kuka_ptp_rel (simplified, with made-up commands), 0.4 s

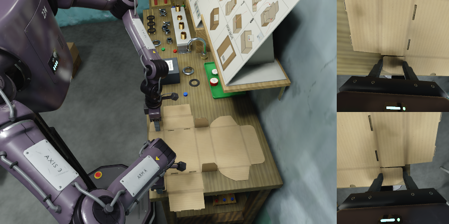R joints 51 42 -99 94 -52 -28 134, 347 -159 17, 0 6 -100, -2 -100 -6, 56. L joints 54 35 -103 92 -53 -28 138, 354 120 17, 0 -6 -100, -2 -100 6, 56. Torso joints 896. Base. Camera 416 -567 916, -1 64 -77, 99 -8 -8

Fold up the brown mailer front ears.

R: PTP_REL {A1 2.32, A2 -6.26, A3 1.20, A4 0.18, A5 -13.14, A6 -5.51, A7 11.52}
R: GRIP(55.2)
L: PTP_REL {A1 2.64, A2 -7.20, A3 0.50, A4 -0.79, A5 -12.82, A6 -4.05, A7 11.66}
L: GRIP(55.1)
SET_torso({t1 1.8})
